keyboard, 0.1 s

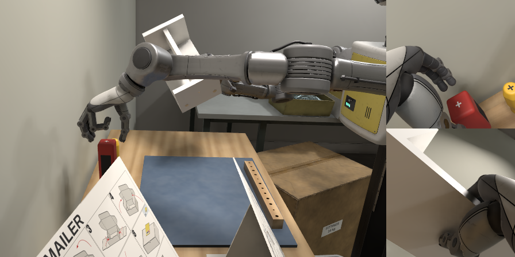R 4 269 1319, -91 29 -29, -1 -73 -69, 9, tips 16 37 133, 25 63 135, 7 63 136, -10 64 132. L -201 347 848, -2 100 8, 100 1 4, 62, tips 12 -12 134, 26 -90 135, 7 -90 136, -11 -43 71. Base. Camera 590, 2 35 94, 100 -6 0

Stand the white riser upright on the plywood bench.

R> d2 w4 i3 j3 x9
